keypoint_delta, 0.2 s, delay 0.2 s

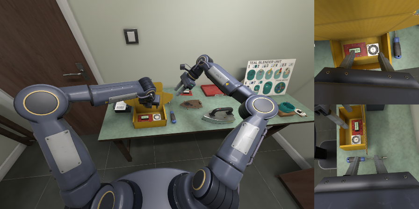R 130 445 526, -54 84 -6, -10 0 99, 40. L -37 494 442, 4 94 35, 99 0 -12, 63. Base. Camera 645, 0 74 68, 100 0 0

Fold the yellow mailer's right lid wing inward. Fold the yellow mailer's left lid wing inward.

R500500500500500500500500500 L435463494526494478539496526 B500500500
